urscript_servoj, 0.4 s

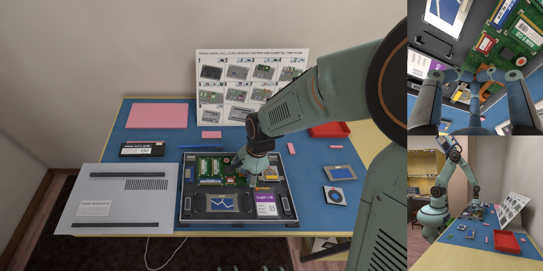R joints -10 16 125 -4 30 13, 359 63 40, 0 -1 -100, 100 0 0, 6, tips 0 -12 132, 10 6 132, -10 5 132. Torso joints 230. Base. Head 0 52. Camera 51 211 648, 62 0 -79, 0 -100 0
servoj([-0.1679, 0.2745, 2.1822, -0.0738, 0.5204, 0.2338])
rq_move(243)
set_thumb([0.000, -0.012, 0.132])
set_index([0.010, 0.006, 0.132])
set_middle([-0.010, 0.005, 0.132])
set_torso([0.230])
set_base([0.000, 0.000, 0.0000])
set_head([-0.0007, 0.9077])

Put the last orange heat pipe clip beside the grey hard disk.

servoj([-0.0195, 0.2038, 2.3491, -0.0251, 0.4178, 0.0459])
rq_move(255)
set_thumb([0.000, -0.007, 0.128])
set_index([0.002, 0.000, 0.127])
set_middle([-0.002, 0.002, 0.127])
set_base([0.000, 0.000, -0.0001])
